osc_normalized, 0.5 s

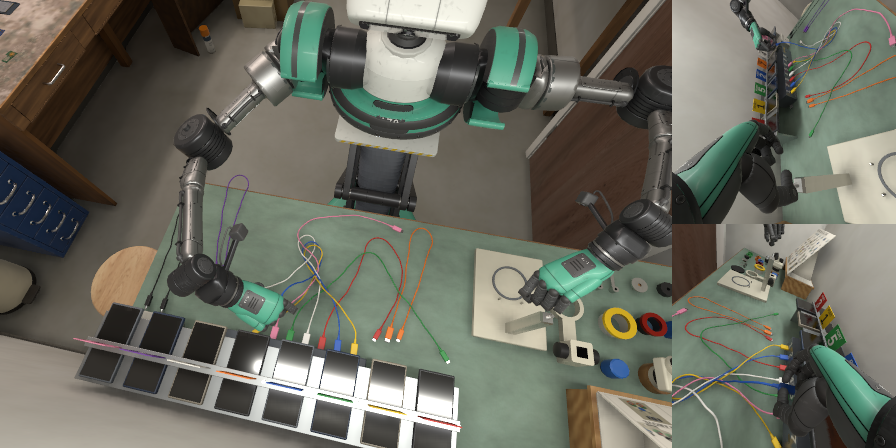R 542 -166 167, -19 5 -98, 30 95 -1, 1, tips 18 35 106, 19 58 108, 6 45 63, -10 43 56, -22 42 51. L 442 360 231, 33 15 -93, -42 91 0, 14, tips 17 -27 106, 17 -67 108, 7 -44 74, -10 -40 66, -21 -39 60. Base. Camera 669 -9 909, -41 -9 -91, -20 98 0

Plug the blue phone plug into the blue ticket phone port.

[-0.053, -0.238, -0.321, -0.069, -0.192, -0.467, 0.99, -0.003, -0.006, 0.000, 0.000, 0.000, 0.000, 0.000, 0.000, 0.000, 0.000, 0.000, 0.000, 0.000, 0.000, 0.000, 0.000, 0.000, 0.000, 0.000, 0.000, 0.000, 0.70, 0.000, 0.000, 0.000, 0.000, 0.000, 0.000, 0.000, 0.000, 0.000, 0.000, 0.000, 0.000, 0.000, 0.000, 0.000, 0.000, 0.000, 0.000]
